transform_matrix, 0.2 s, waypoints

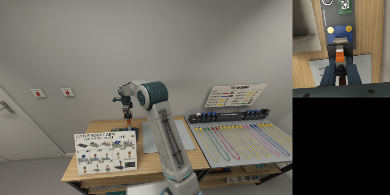R 606 216 286, 1 0 -100, 100 -8 1, 18. Base. Camera 9 139 858, 82 -10 -57, -12 -99 0
matrix: 0.081 0.997 0.014 0.606 0.997 -0.081 -0.001 0.216 0.000 0.014 -1.000 0.286; gripper: 0.018
base: 0.000 0.000 0.000

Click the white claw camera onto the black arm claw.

matrix: 0.080 0.997 0.007 0.605 0.997 -0.080 -0.004 0.216 -0.003 0.007 -1.000 0.275; gripper: 0.000
